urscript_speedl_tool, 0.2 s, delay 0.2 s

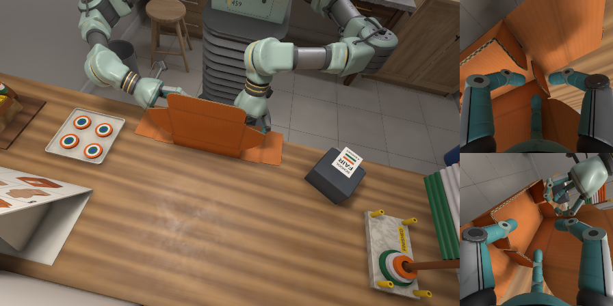R -76 547 440, 89 41 -20, 4 -50 -86, 69, tips 0 -43 145, 36 21 144, -35 24 145. L 102 571 386, -7 95 -29, 98 1 -20, 40, tips 0 30 133, 24 -14 132, -24 -14 133. Base. Camera 633, 9 87 49, 99 -11 0

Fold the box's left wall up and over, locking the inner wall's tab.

speedl(in_tool([0.002, 0.000, 0.001, 0.00, 0.00, 0.00]), a=5) # right
rq_move(110) # right
set_thumb([0.000, 0.005, -0.002]) # right
set_index([0.000, 0.000, 0.000]) # right
set_middle([-0.001, -0.005, -0.002]) # right
speedl(in_tool([0.044, 0.187, -0.041, 0.70, 0.47, -0.51]), a=5) # left
rq_move(176) # left
set_thumb([0.000, 0.000, 0.000]) # left
set_index([0.000, 0.000, 0.000]) # left
set_middle([0.000, 0.000, 0.000]) # left
set_base([0.000, 0.000, 0.00])
